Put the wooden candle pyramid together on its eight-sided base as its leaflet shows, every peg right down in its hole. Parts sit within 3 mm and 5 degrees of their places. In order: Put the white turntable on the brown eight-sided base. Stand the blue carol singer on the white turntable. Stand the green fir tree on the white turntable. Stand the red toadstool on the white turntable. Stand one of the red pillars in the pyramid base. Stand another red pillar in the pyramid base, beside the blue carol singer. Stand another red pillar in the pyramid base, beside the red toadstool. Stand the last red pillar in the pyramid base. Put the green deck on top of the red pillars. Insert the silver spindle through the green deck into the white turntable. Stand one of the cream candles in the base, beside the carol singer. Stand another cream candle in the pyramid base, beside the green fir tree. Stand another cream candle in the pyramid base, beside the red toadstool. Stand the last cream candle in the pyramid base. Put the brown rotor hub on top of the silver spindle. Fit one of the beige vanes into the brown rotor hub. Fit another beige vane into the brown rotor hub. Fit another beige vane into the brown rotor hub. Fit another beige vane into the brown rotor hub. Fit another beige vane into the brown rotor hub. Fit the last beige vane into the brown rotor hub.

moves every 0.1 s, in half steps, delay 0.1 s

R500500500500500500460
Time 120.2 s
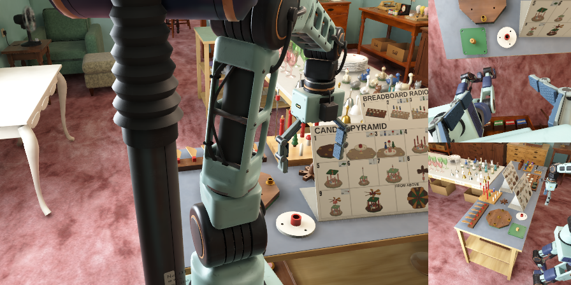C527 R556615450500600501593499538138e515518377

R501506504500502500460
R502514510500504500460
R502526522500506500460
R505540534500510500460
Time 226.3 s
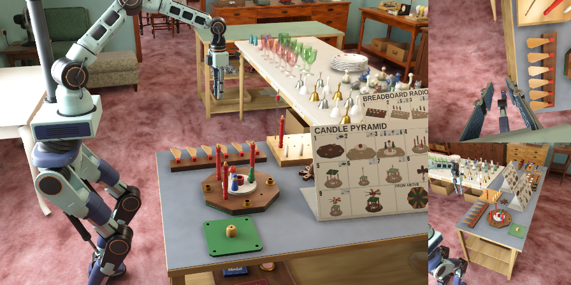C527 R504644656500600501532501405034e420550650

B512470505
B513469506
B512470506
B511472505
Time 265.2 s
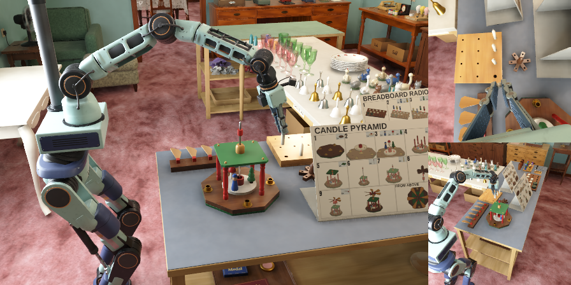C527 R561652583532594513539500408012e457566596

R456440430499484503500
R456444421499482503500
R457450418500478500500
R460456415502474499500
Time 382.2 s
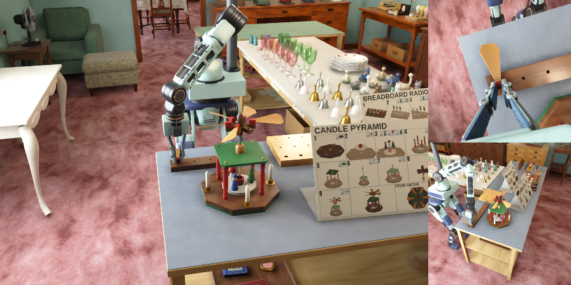C527 R463686586498599511598500518013e516566627

R500478500
R500474500
R500482500
hold
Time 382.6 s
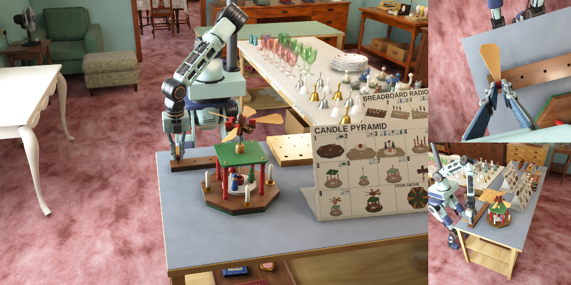C527 R463682586498599512598500519013e517564628

hold
R500502500
R500506500
R500510500
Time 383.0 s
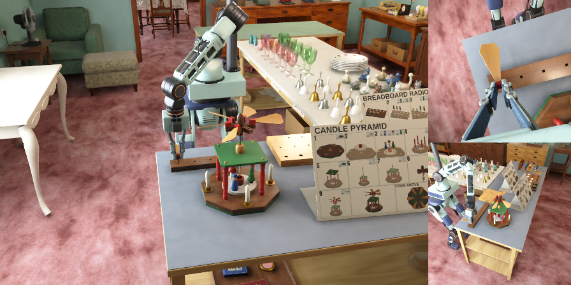C527 R463682586498599512598500519013e517563628

R500510500
R500510500
R500512500
R500512500
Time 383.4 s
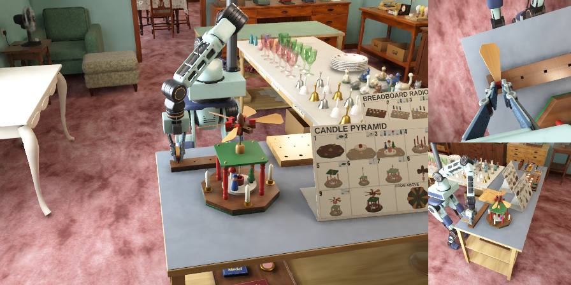C527 R463684586498599512598500519013e517565628

R500512500
R500508500
hold
hold
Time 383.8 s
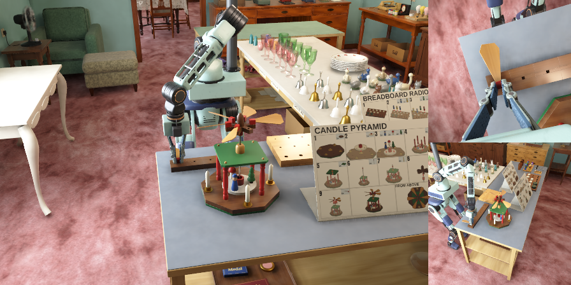C527 R463686586498599512598500518013e516566627

R498500501500500496500
R498498501501498493500
R497494499
R500488500
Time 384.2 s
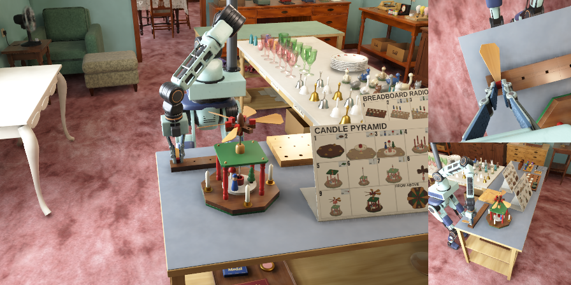C527 R462686586501599512598497519013e514566626

R500480500
R500474500
R500482500
hold
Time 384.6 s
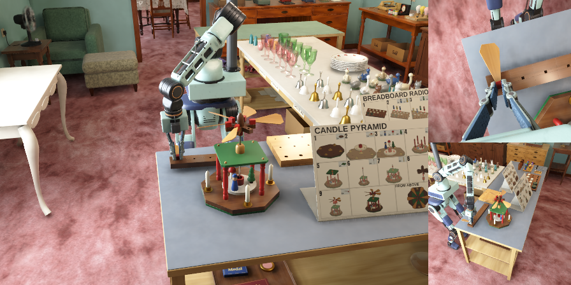C527 R462682586500599512598497519013e515564628

R500498500
hold
R500500500
R500504500
R500508500
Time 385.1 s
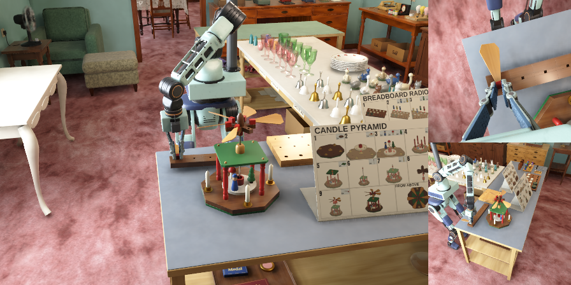C527 R462682586500599512598497519013e515563628

R500510500
R500510500
R500510500
R502510499
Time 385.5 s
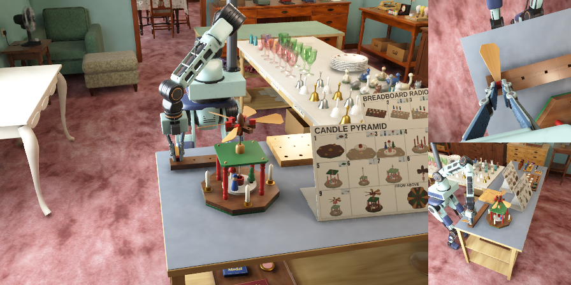C527 R462684586501599512598497519013e514565627

R502510499
R500506500
hold
hold
R503498501499502507500
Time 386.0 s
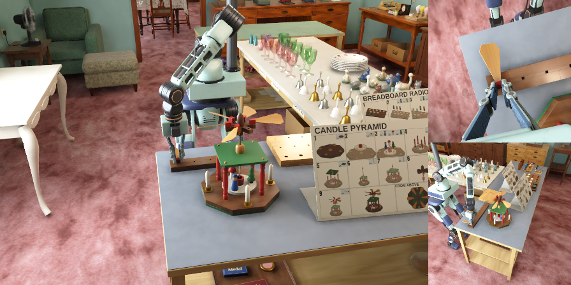C527 R463686586501599512598497519013e514566626

R503496501497502514500
R503494501499500512500
R503492501
R500482500
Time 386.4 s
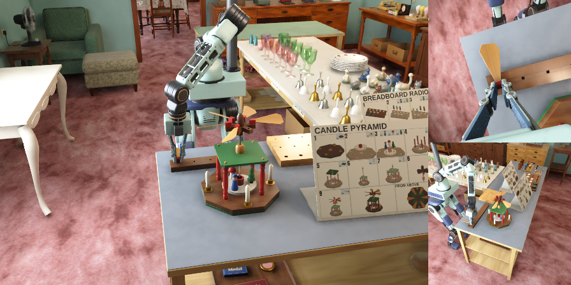C527 R463685586494599511598504519013e519565628

R500476500
R500482500
hold
hold
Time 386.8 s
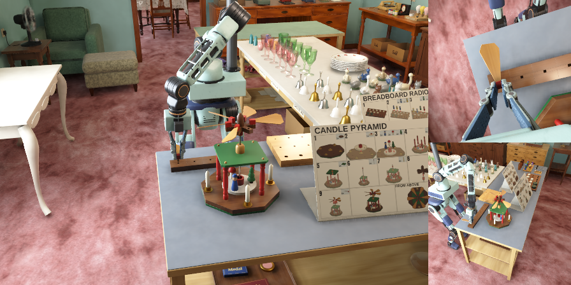C527 R463681586494599511598504519013e519563629

R500502500
hold
hold
R503484497500494500500e510496507
R506462489500488500500
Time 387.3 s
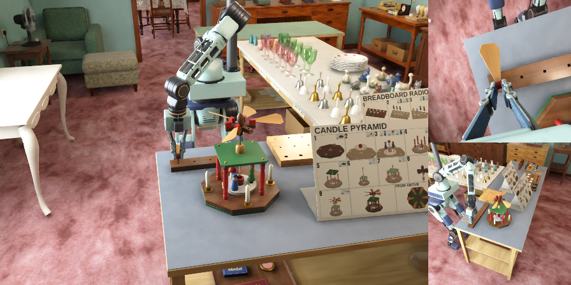C527 R463681586494599511598504519013e519563629

R513440479500478500500
R518426470500466500500
R519414463502454499500
R523408457502444499500
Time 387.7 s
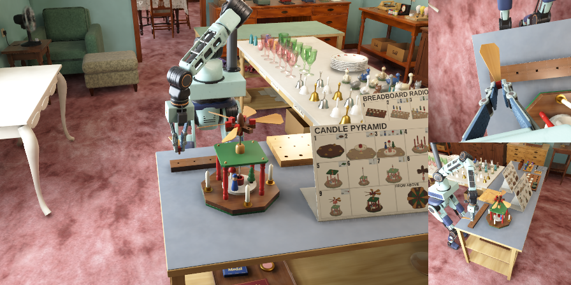C527 R466669582492599510594504535013e521558634

R526406456502438499500
R529408457502434499500
R531414460502432499500
R532420464502434499500
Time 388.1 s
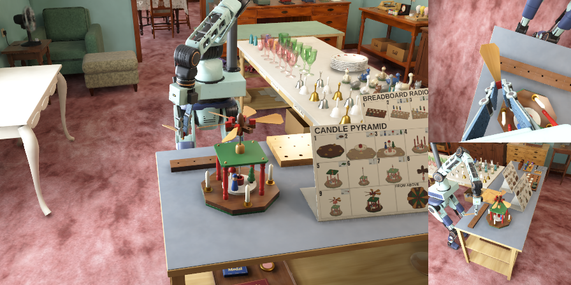C527 R471649573488599506568503573013e519549640

R533424466500432500500
R531428467499432498500
R533432470501432497500
R533436470502432499500
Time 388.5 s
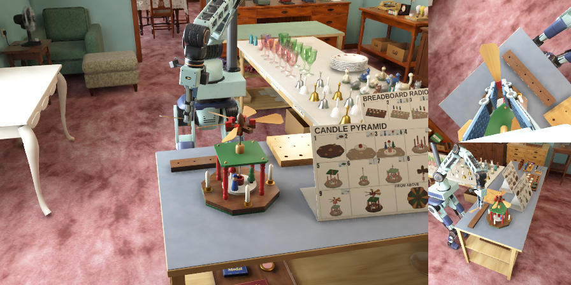C527 R478631565487599500523503597013e517543646

R536442471500434500500
R536444473500432500500e492492508
R536450473500432500500
R539458474502432499500
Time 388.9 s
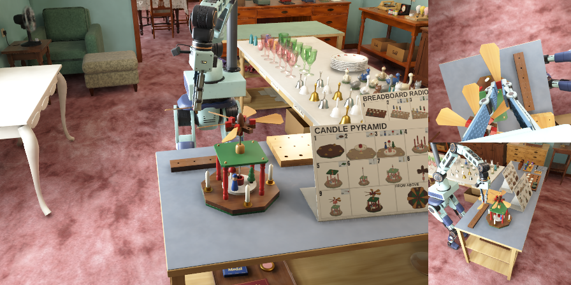C527 R486618559488599494472503596013e514540648

R538464472500432500500
R539470474500432500500
R542472475500432500500
R542478475500434500500
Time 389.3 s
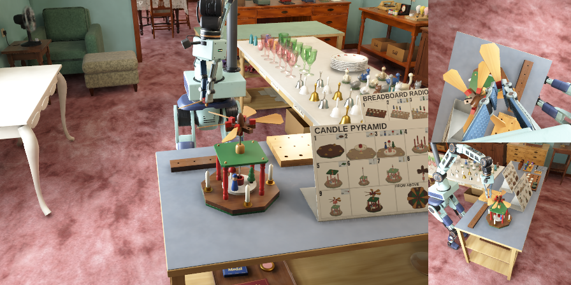C527 R494609553492599489427502568013e511539648

R543482474500432500500
R545486474500434500500
R547490473500434500500
R550492474499432498500
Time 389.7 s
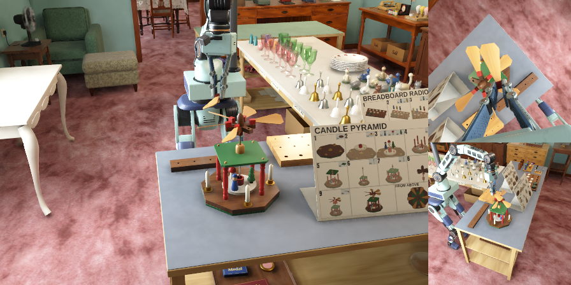C527 R504605548497599487403500524013e509542644

R552498473499432498500
R553506472497434499500
R557522471498434501500
R557538471500436500500
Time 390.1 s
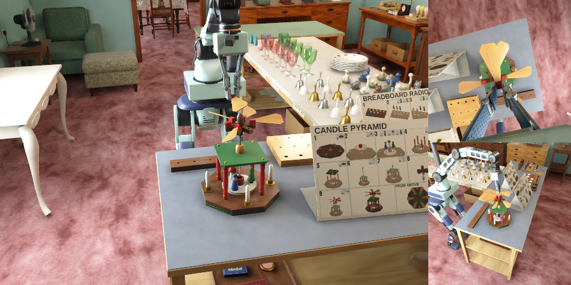C527 R515604542504599487404500473013e508548638

R544556476499450498500
R530566483499466498500
R516552493497480499500
R505538498498490501500
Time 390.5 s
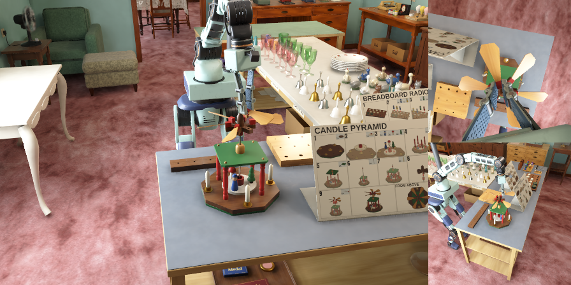C527 R525615537508599490421500438013e509557631

R500518500
R500508500500498500500
hold
hold
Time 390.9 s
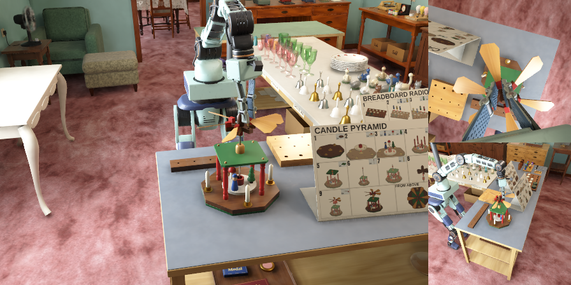C527 R526621536509599489425500434013e509557631

hold
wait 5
R499502503502500499500
R499506503
R500510500
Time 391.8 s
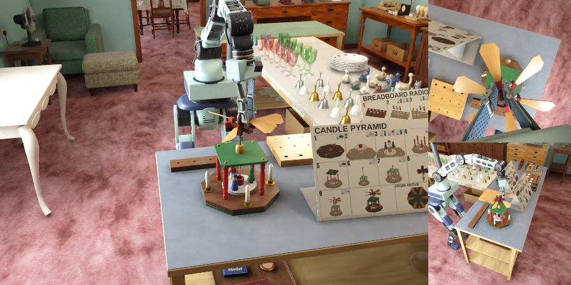C527 R526621537509599490425500434013e509557631

R500512500
R500512500
R500510500
R500510500
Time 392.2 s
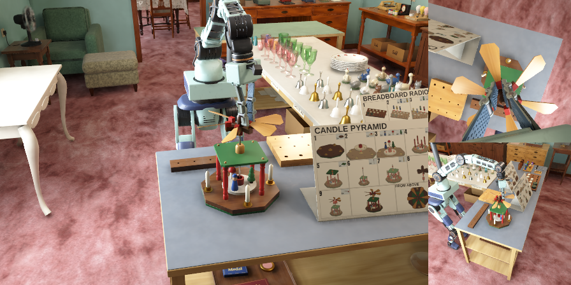C527 R526624537509599490425501434013e509557631

R500512500
R500512500
R500508500
R500504500
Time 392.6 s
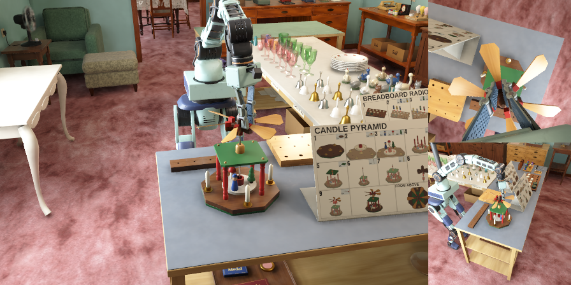C527 R526626537509599490425501434013e509557631

hold
hold
R500500500500500500510
R500500500500500500508
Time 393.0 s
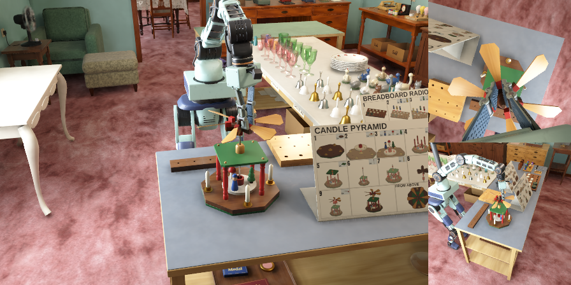C527 R526626537509599490425500434013e509557631

hold
hold
hold
R500490500
R500476500
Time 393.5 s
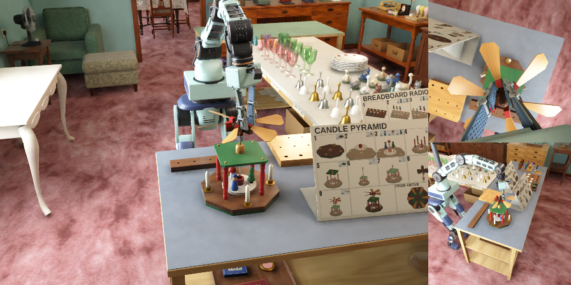C527 R526626537509599490425500434021e509557631

R498462505
R496454515503500501500
R489446535503500503500e507466525
R483442556504500505539
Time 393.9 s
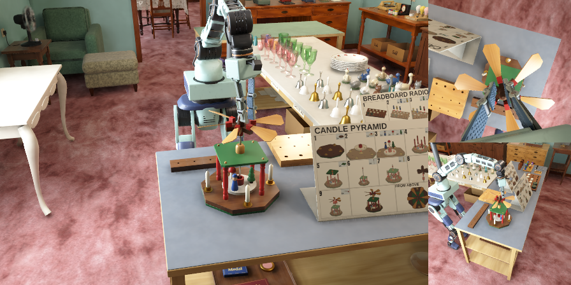C527 R525619538509599491425501434021e509555632

R477442578507500506500
R471450589509500507500
R471462589510500509500
R476468585508500509500
